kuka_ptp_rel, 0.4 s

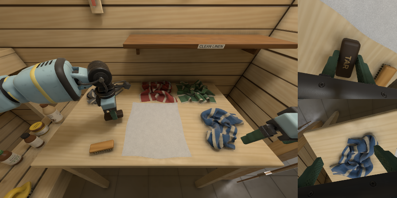R joints 134 85 -81 139 -82 97 -126, 364 -352 936, 18 -1 -98, 0 100 -1, 110. L joints 127 36 -92 100 -87 89 -9, 529 162 858, 1 0 -100, -95 -30 -1, 35. Torso joints 317. Base. Head 0 42. Camera 226 0 1224, 74 0 -67, 0 -100 0

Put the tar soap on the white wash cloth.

L: PTP_REL {A1 0.15, A2 -12.17, A3 -0.19, A4 -3.39, A5 0.40, A6 -0.42, A7 2.64}
L: GRIP(31.7)
